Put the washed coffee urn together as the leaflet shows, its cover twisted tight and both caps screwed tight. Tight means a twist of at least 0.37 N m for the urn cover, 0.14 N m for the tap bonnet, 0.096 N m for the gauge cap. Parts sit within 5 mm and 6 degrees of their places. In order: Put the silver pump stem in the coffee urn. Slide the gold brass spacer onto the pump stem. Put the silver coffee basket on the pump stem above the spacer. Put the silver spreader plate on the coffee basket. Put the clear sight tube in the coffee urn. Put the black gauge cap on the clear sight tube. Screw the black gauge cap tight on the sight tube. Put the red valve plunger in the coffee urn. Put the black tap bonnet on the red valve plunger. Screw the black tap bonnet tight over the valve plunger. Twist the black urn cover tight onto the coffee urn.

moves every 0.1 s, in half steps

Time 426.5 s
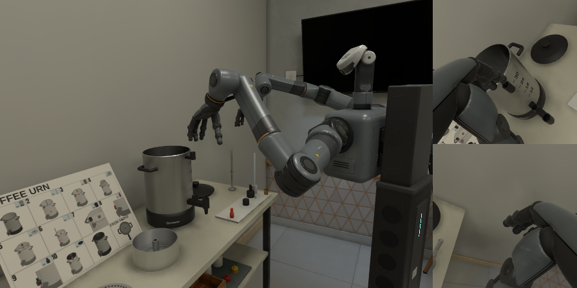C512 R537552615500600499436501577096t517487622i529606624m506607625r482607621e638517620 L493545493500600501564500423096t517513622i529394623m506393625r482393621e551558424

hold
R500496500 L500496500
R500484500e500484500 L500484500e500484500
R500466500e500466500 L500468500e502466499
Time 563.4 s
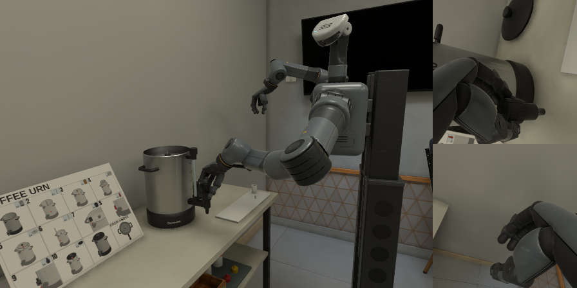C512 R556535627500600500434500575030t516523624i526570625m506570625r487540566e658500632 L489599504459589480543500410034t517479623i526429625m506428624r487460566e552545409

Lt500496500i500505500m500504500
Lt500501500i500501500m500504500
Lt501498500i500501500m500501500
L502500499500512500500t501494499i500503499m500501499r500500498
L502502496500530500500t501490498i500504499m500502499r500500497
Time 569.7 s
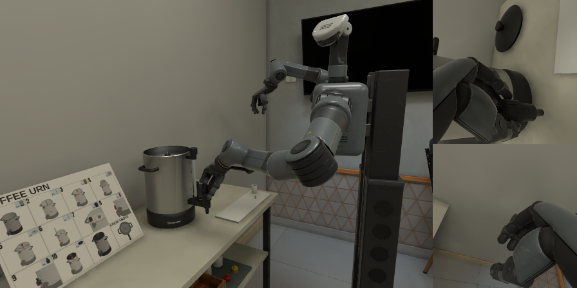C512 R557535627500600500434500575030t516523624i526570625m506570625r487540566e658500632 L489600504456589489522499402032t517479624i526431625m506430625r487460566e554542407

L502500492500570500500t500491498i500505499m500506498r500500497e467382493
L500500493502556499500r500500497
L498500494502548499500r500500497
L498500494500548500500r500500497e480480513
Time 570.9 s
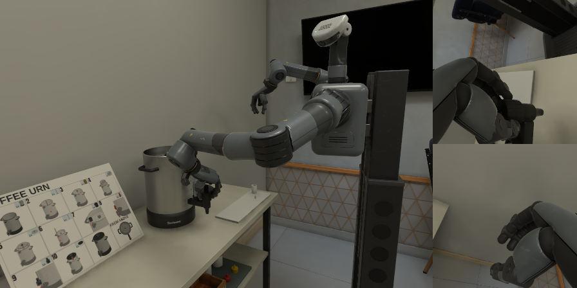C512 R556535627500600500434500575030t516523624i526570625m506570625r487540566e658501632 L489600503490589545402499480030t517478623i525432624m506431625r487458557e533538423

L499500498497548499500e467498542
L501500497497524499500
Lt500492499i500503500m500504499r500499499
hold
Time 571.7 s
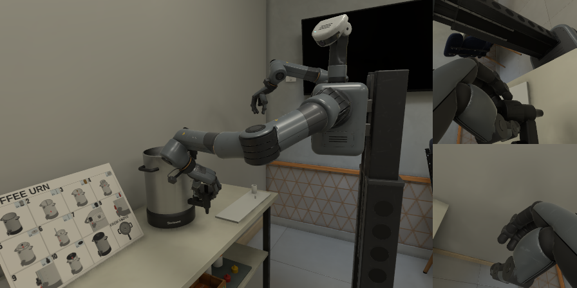C512 R556535627500600500434500575030t516523624i526570625m506570625r487540566e658500632 L489600503501589545400500503031t516479623i525433624m506431625r486457556e528538429

Lt500501500i500499500m500498500
Lt500501500i500498500m500498500
L503496501500490500500t500502500i500497500m500497500
L504492502500476500500t500504500i501494500m500495500r500500501
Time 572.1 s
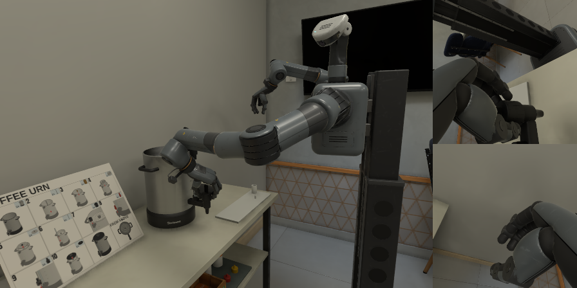C512 R556535627500600500434500575030t516523624i526570625m506570625r487540566e658500632 L489600503500589545400500500036t516482624i526431625m506429625r486457556e529538428

L506492501500450500500t501506500i501491500m500493500r500501505
L508496502500426500500t501504500e546472438
L509498504500410500500t501500500r500501505
L508500505501404502500t500498500i500499500r500501505
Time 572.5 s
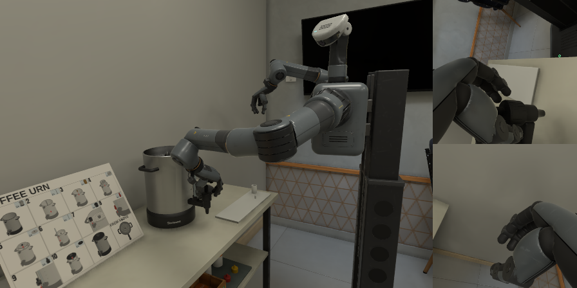C512 R556535627500600500434500575030t516523624i526570625m506570625r487540566e658500632 L489599503478590539413500452048t517486624i526422625m506422625r487458561e537533416

L506500506501410502500
L504498507501422502500r500501504e535446469
L502500506501430502500
L500498507503438501500
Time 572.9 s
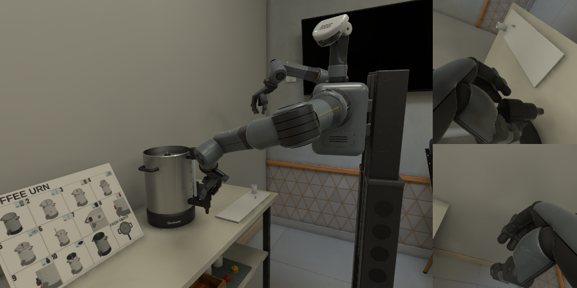C512 R556535627500600500434500575030t516523624i526570625m506570625r487540566e658500632 L489599503459589518456498410046t517484624i526422625m506422625r487459566e546522408

L503498508503448501500
Re500500500 L504498507503452501500e521528489
L503500508501452502500e529568489
L501500509501440502500e536608496
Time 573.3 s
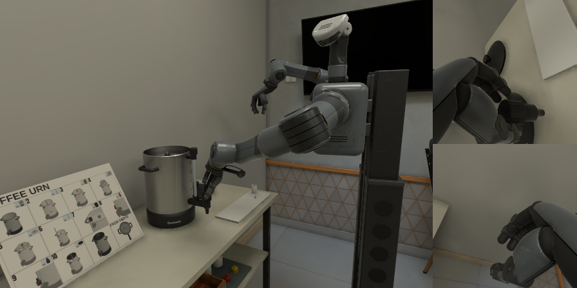C512 R556535627500600500434500575030t516523624i526570625m506570625r487540566e658500632 L489599504455590502493499400046t517484624i526422625m506422625r487460567e550528406

L497498507501424502500e535628514
L495496503501432502500
L494496502499452503500
L497500502499476503500
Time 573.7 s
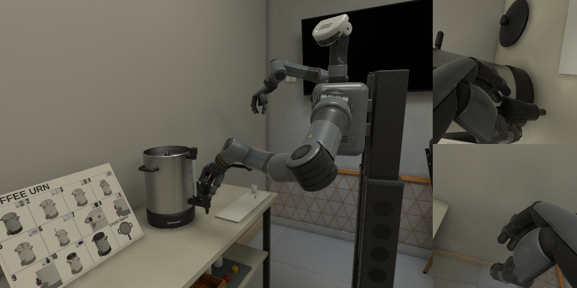C512 R556535627500600500434500575030t516523624i526570625m506570625r487540566e658500632 L489598504459589482539500408046t517484624i526422625m506422625r487460567e555549409

L500500500500492500500
L500500500500498500500
L500500500
hold
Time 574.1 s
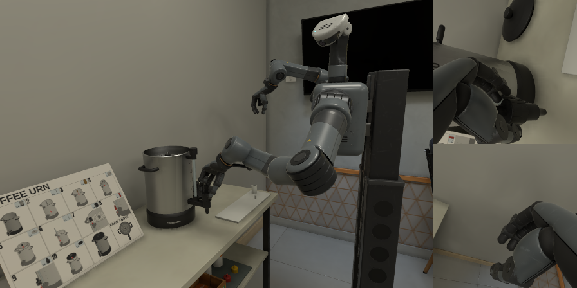C512 R556535627500600500434500575030t516523624i526570625m506570625r487540566e658500632 L489598504459589481543500410046t517484624i526422625m506422625r487460567e555551410

Lt500498500i500502500m500502500
L500502500t500495500i500505500m500506500
L500506500
L500508500t500495500i500505500m500506500
Lt500496500i500505500m500506500
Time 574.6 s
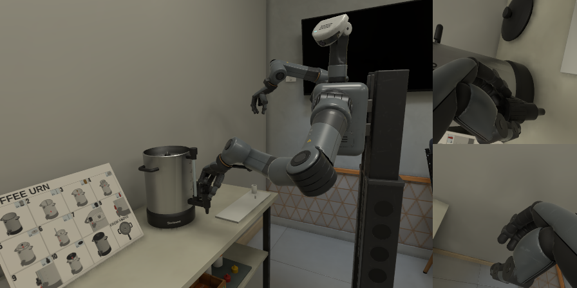C512 R556535627500600500434500575030t516523624i526570625m506570625r487540566e658500632 L489600504459589481543500410036t517480624i526427625m506428625r487460567e556552410

L500502500500498500500t500496500i500505500m500506500
Lt500501500i500505500m500503500
Lt500498500i500501500m500502499
Lt501494498i500502499m500503498r500500499
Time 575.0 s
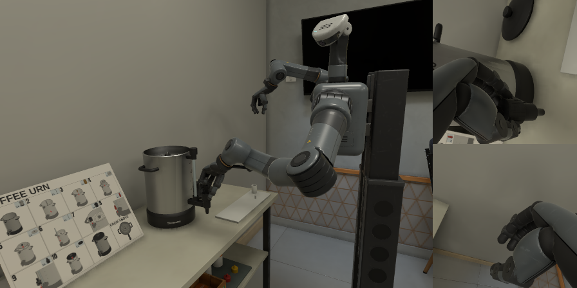C512 R556535627500600500434500575030t516523624i526570625m506570625r487540566e658500632 L489600504459589480543500410032t517480624i526431625m506431625r487460567e556552411

L502500499500510500500t501489498i500503499m500505498r500500497
L503500498500524500500t501490498
L505502497499550498500r500500497
L507504496499576498500r500500497
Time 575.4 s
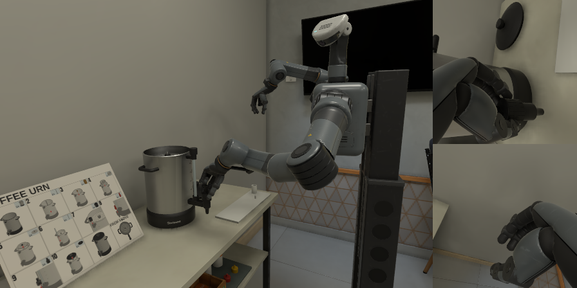C512 R556535627500600500434500575030t516523624i526570625m506570625r487540566e658500632 L489600504456589488524499403030t517478623i526431624m506431625r487459564e555544407

L504502495502574499500r500500497e465378489
L500500493502558499500
L500502493499550498500r500500497
L500502493499548498500e480476510
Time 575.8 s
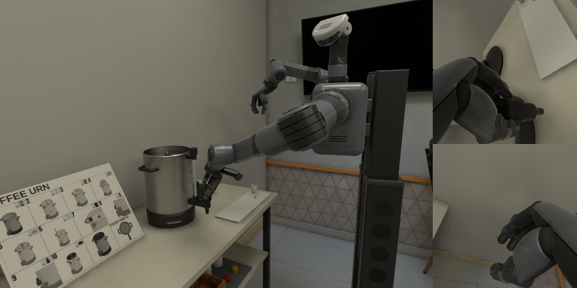C512 R556535627500600500434500575030t516523624i526570625m506570625r487540566e658500632 L489600504455589510476499403030t517477623i526431624m506431625r487459560e548523407

L500502493499554498500e486512509
L500502493501564497500t501492499i500504499m500506498r500499498e482542516
L498502494501570497500
L498502494501582497500
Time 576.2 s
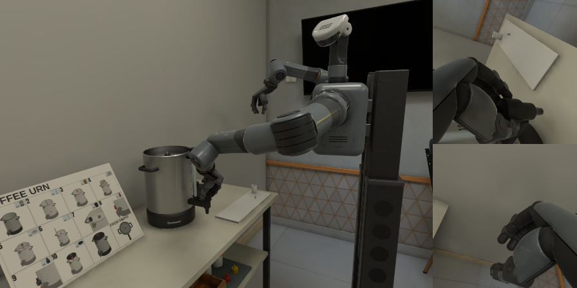C512 R556535627500600500434500575030t516523624i526570625m506570625r487540566e658500632 L489600503465589529436499423030t517477623i526431624m506431625r487459558e544529410

L496502493500592500500r500499499
L496502493500594500500
L494500494499590498500
L497500495497570499500e453514561
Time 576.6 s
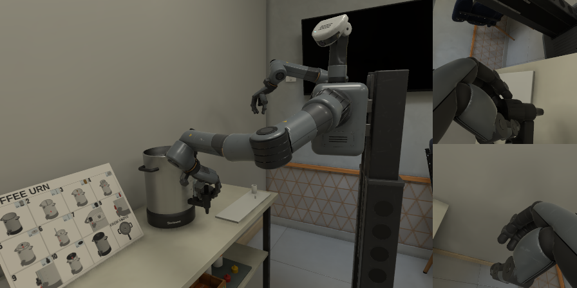C512 R556535627500600500434500575030t516523624i526570625m506570625r487540566e658500632 L488600503492589545402500482030t516478624i526431624m506431625r486458557e532540424

L500500496497544499500e468496539
L501500497497522499500
L502500496
L502500496500500500500
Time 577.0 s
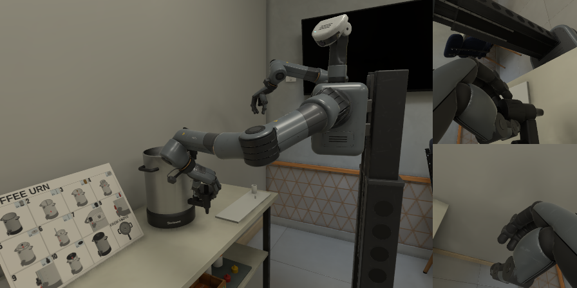C512 R556535627500600500434500575030t516523624i526570625m506570625r487540566e658500632 L488600503502589545400500503030t517478624i525432624m506432625r486458557e528539429

hold
Lt501493499i500502500m500504499
Lt501497500i500501500m500501500
Lt500501500i500499500m500499500
L502500496498500501500t500501500m500499500
Lt500502500i500498500m500498500
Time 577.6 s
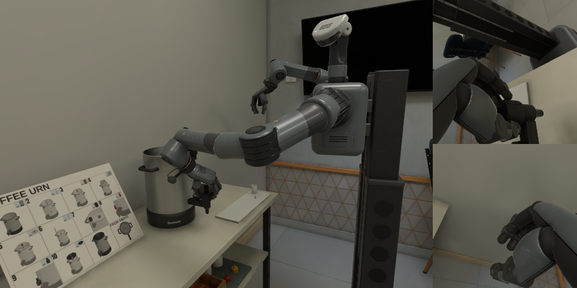C512 R556535627500600500434500575030t516523624i526570625m506570625r487540566e658500632 L489600502501589545400500504034t516481624i526431624m506430625r486458557e528539429

L502496499500488500500t500502500i500497500m500498500
L503492501500472500500t501504500i501494500m500494500r500500501
L506494501500446500500t501505499i501493500m500493499r500501505e531478452
L508496502500424500500t501503499
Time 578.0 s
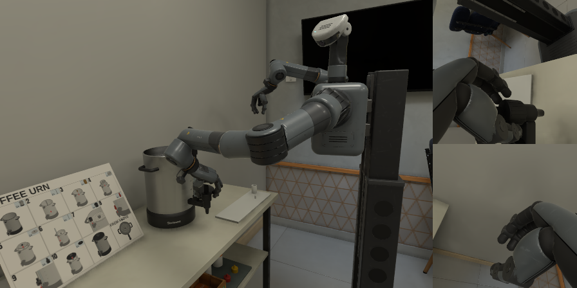C512 R556535627500600500434500575030t516523624i526570625m506570625r487540566e658500632 L489599503488590543404500474044t517485624i526424624m506424625r487458560e532537423

L509498504501410502500t500501500r500501505
L509500506503404501500t500499500m500499500r500501505
L507500507503412501500r500501505
L504498507501422502500
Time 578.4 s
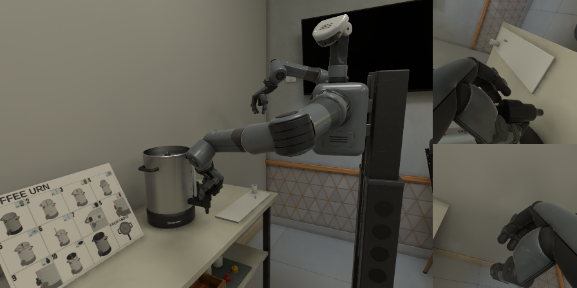C512 R556535627500600500434500575030t516523624i526570625m506570625r487540566e658500633 L489599503463589526441499420046t517485623i526423624m506422624r487460566e544528410

L502498506500430500500
L502498506503440501500
L503498508503448501500
L504498510503452501500e521530489
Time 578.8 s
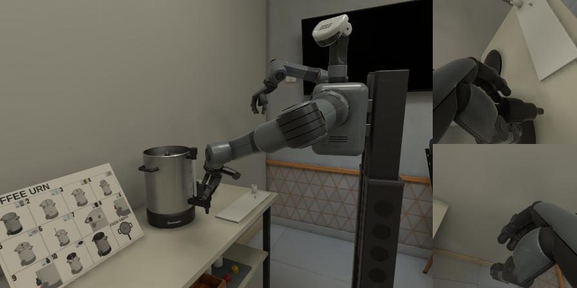C512 R556535627500600500434500575030t516523624i526570625m506570625r487540566e658500632 L489599504456590508481499402046t517484623i526423624m506422624r487460567e548523407

L504500510501448502500e531574490
L501500509499434503500e538614500
L494496506499424503500e534626516
L493494504502436503500
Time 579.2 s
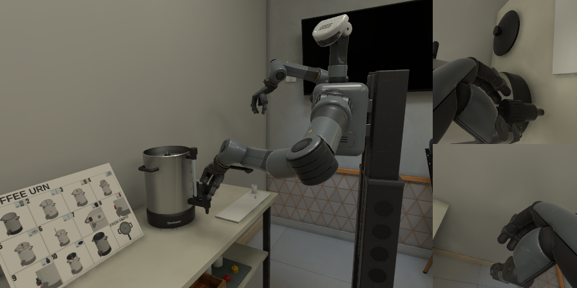C512 R556535627500600500434500575030t516523624i526570625m506570625r487540566e658500632 L489599504458590487529500404046t517484623i526423624m506422624r487460567e555544407

L497496502502458503500
L498500501499478503500
hold
hold
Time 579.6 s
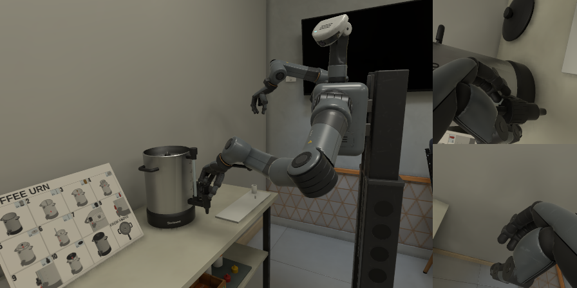C512 R556535627500600500434500575030t516523624i526570625m506570625r487540566e658500632 L489599504459589481543500410046t517484623i526423624m506422624r487460567e556553410

hold
L500504500t500497500i500502500m500503500
L500508500t500495500i500504500m500505500
Li500504500
L500504500t500496500i500504500m500505500
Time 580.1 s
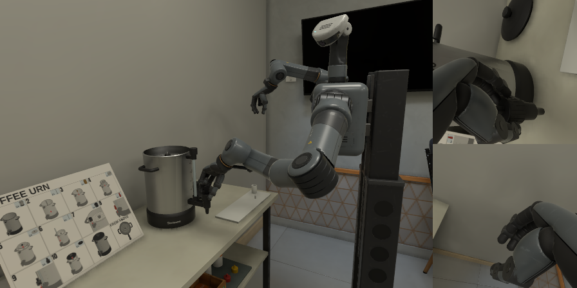C512 R556535627500600500434500575030t516523624i526570625m506570625r487540566e658500632 L489600504459589481543500410038t517481623i526426624m506426624r487460567e557553411

L500502500500498500500t500497500i500504500m500505500
Lt500497500i500504500m500505500
Lt500497500i500504500m500505500
Lt500501500i500504500m500499500
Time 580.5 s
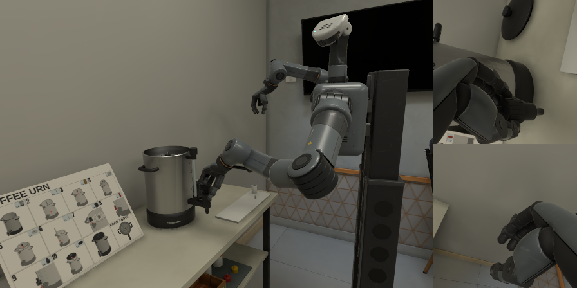C512 R556535627500600500434500575030t516523624i526570625m506570625r487540566e658500632 L489600504459589480543500410032t517479624i526430624m506430625r487460567e557554411

L502500499500512500500t500499500i500499500m500501499
L503500498499530498500t500494499i500501500m500503499r500500499
L504502495499558498500t500492499m500505499r500500497
L504502495501578497500t500494499m500504499e468376475
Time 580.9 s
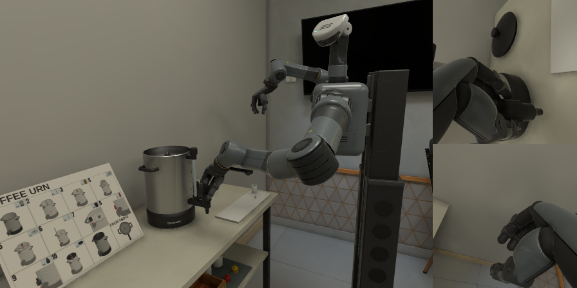C512 R556535627500600500434500575030t516523624i526570625m506570625r487540566e658500632 L489600504455589493513499401031t517478623i526431625m506431625r487460565e555544407

L501502494502570499500t500493499i500502499r500500497
L497500492502556499500m500504499r500500497
L497500492500550500500t501492499r500500497
L496502493500552500500i500502500r500500497
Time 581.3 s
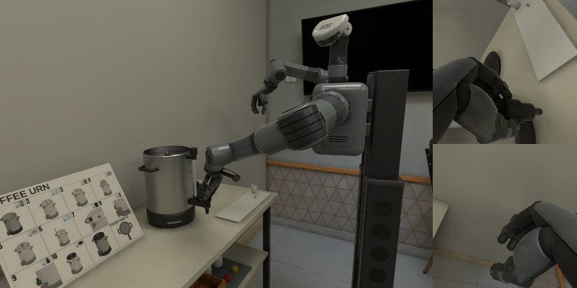C512 R557535627500600500434500575030t516523624i526570625m506570625r487540566e658500632 L489600503456589513470499405030t517477623i526430624m506430625r487460561e548524407

L497502495499558498500r500500497e481522515
L497502495501566497500t500494499
L497502495501574497500i500503499m500505498r500499498
L495502496499586498500
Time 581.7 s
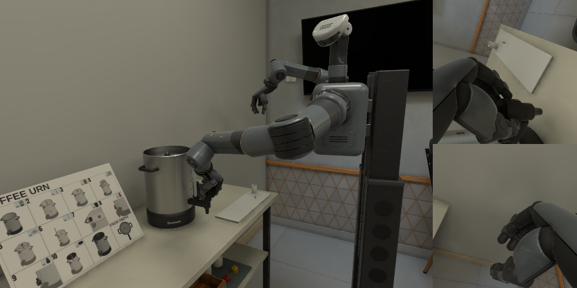C512 R556535627500600500434500575030t516523624i526570625m506570625r487540566e658500632 L489600503468589533427499432030t517477623i526430624m506430625r487459558e544530411

L495502496499594498500
L493500497499594498500r500499499
L493500497499586498500
L496500498499564498500
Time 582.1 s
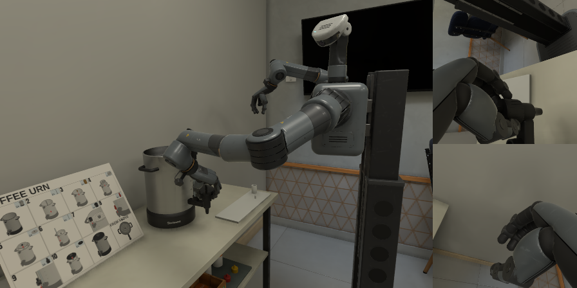C512 R556535627500600500434500575030t516523624i526570625m506570625r487540566e658500632 L488600503495589546400499491030t517477623i526431624m506430625r487458557e532540424

L499500498497538499500e470498538
L502500499497518499500
Lt499495499i500501500m500504499r500499499
Lr500499500
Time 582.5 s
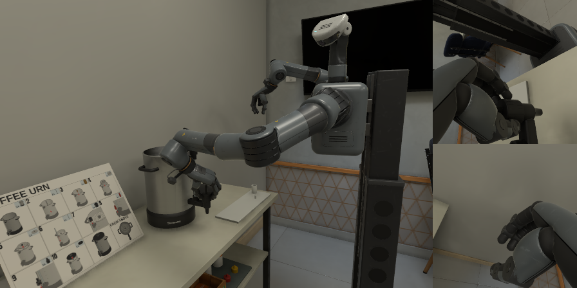C512 R556535627500600500434500575030t516523624i526570625m506570625r487540566e658500632 L488600503501589546400500503031t517478623i526431624m506431625r486457557e528539429

Li500501500
Lt500496499m500502499
Lt500499500i500501500m500501500
Lt501500500i500499500m500499500
L500500500500502500500t500501500i500498500m500498500
L500498500500498500500t500502500i500497500m500497500
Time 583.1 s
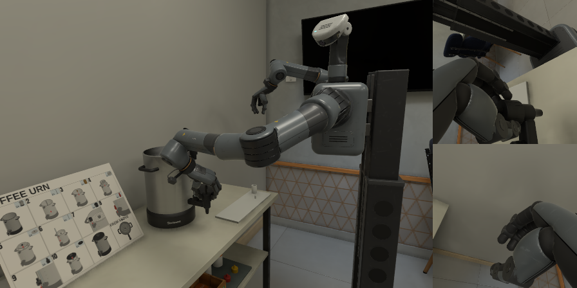C512 R556535627500600500434500575030t516523624i526570625m506570625r487540566e658500632 L488600503501589546400500503033t517480624i526430624m506430625r486457557e528540429

L503494501499486498500t500502500i500496500m500497500
L504492500500466500500t500506500i501494500m500493500r500501502
L506494501500440500500t500504500r500502505
L508498502500418500500i500496501r500502507e551468432
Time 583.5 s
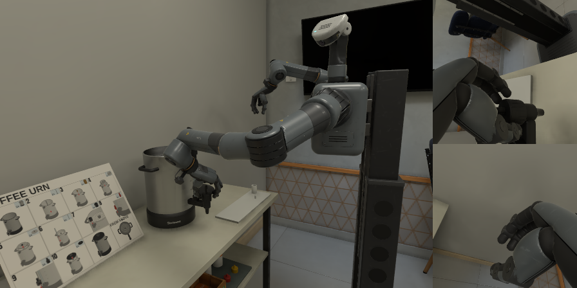C512 R556535627500600500434500575030t516523624i526570625m506570625r487540566e658500632 L489599503490589544403500477044t517484624i526424624m506423625r487458559e533538423

L508500505501406502500r500502506
L509498506501406502500i500499500r500501504
L507498507500416500500r500500503
L503500505500424500500
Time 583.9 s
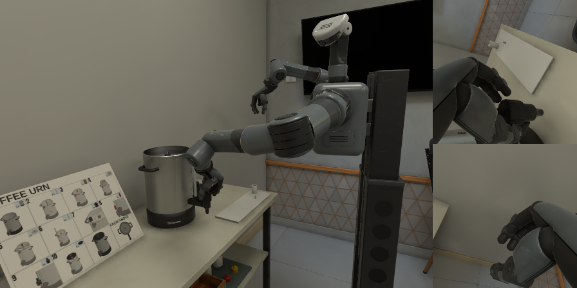C512 R556535627500600500434500575030t516523624i526570625m506570625r487540566e658500632 L489599503464590527438499421046t517485624i526423625m506422625r487460566e544528410

L500500504501432502500r500500501
L502498506503442501500
L503498508503450501500
L503498508501452502500e524544489
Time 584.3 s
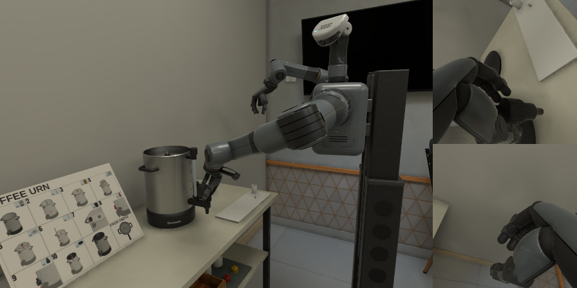C512 R556535627500600500434500575030t516523624i526570625m506570625r487540566e658500632 L489599504457590508480499402047t517485624i526423624m506422625r487460567e549524407

L502500511501444502500e536596494
L498500508501428502500e541630509
L495496503499426503500
L496496500500442504500
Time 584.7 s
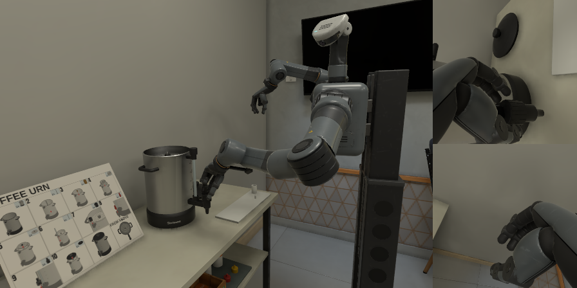C512 R556535627500600500434500575030t516523624i526570625m506570625r487540566e658500632 L489599504457590487527499404047t517485624i526422624m506422625r487460567e556547408

L497498502499466503500
L498500501500486500500
hold
hold
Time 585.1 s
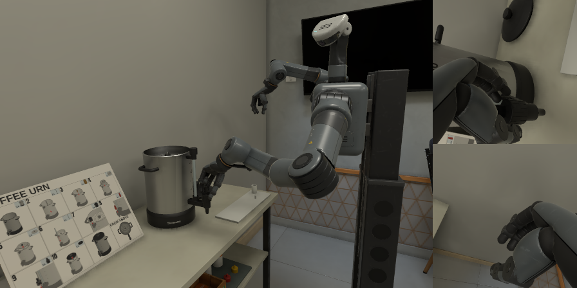C512 R556535627500600500434500575030t516523624i526570625m506570625r487540566e658500632 L489599504459589481542500409047t517485624i526422624m506422625r487460567e557553411

hold
L500504500t500495500i500504500m500505500
L498508501
L500506500500498500500t500495500i500504500m500505500
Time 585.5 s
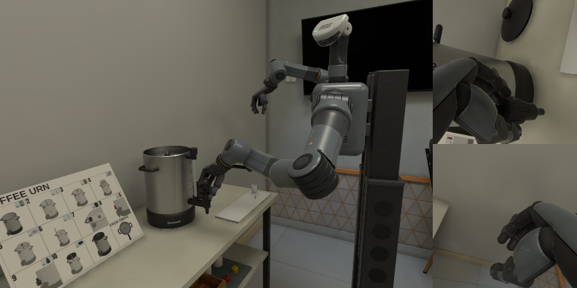C512 R556535627500600500434500575030t516523624i526570625m506570625r487540566e658500632 L489600504459589481542500409040t517482624i526425624m506425625r487460567e557554411

L500504500t500496500i500504500m500506500
Lt500496500i500504500m500506500
Lt500496500i500504500m500506500
L500500500500498500500t500501500i500504500m500501499
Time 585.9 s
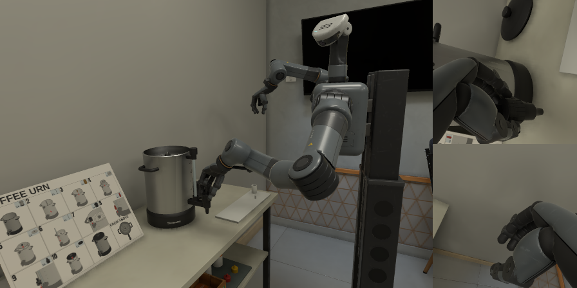C512 R556535627500600500434500575030t516523624i526570625m506570625r487540566e658500632 L489600504459589481543500410033t517479624i526430624m506430625r487460567e557555411

L500500500500500500500i500504500m500500499
L502500499500512500500t500496499i500501500m500503499
L502500496498530501500t501491499m500505499r500500498
L504502495499558498500t501489498i500502499m500506499r500500497
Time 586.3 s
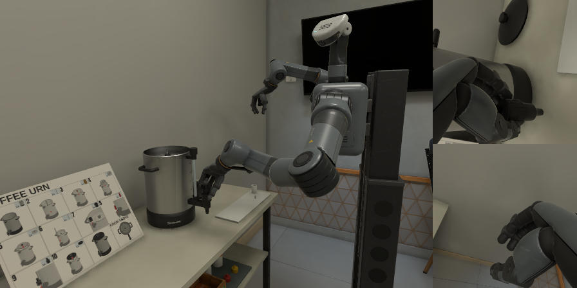C512 R556535627500600500434500575030t516523624i526570625m506570625r487540566e658500632 L489600504457589484534500406032t517479624i526430625m506431625r487460566e557551409

L504504495499578498500i500503499e464372473
L503502493502570499500r500500497
L500502493502556499500r500500497
L498502494500550500500
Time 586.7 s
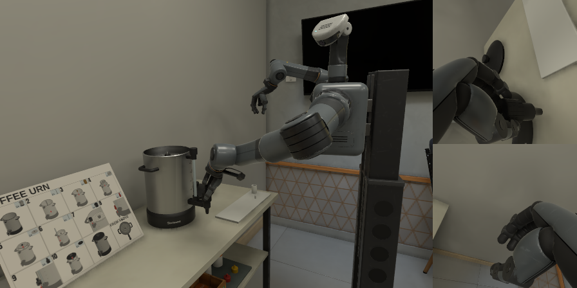C512 R556535627500600500434500575030t516523624i526570625m506570625r487540566e658500632 L489601504455589507483499401031t517478623i526430624m506431625r487460562e550527406

L498502494499550498500r500500497e479482511
L498502494499558498500e484524512
L498502494501566497500
L497502495501574497500i500504499m500506498r500499498
